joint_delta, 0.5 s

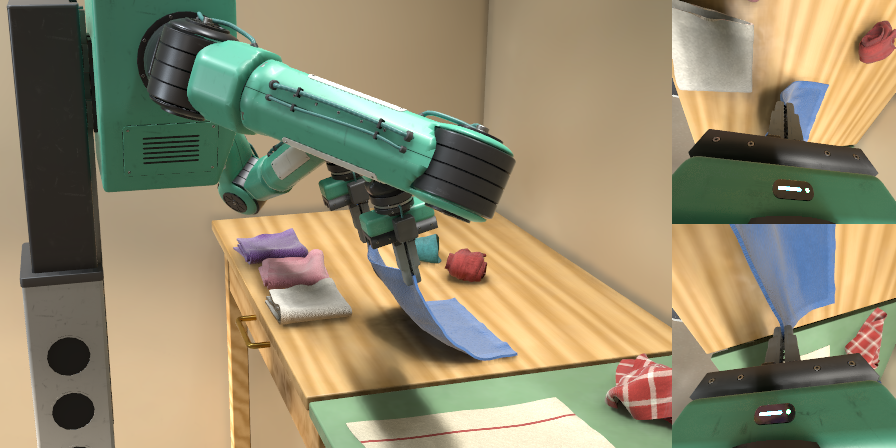R joints 72 46 -101 133 50 -83 3, 420 -165 292, 25 -2 -97, 97 -1 25, 3. L joints 27 20 -56 128 23 -115 156, 415 61 292, 27 -1 -96, 96 0 27, 3. Torso joints 750. Base. Camera -103 -1572 846, 26 92 -30, 96 -27 0

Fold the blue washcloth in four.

R496507505496584505477502 L544523461494633497583501 B500500500
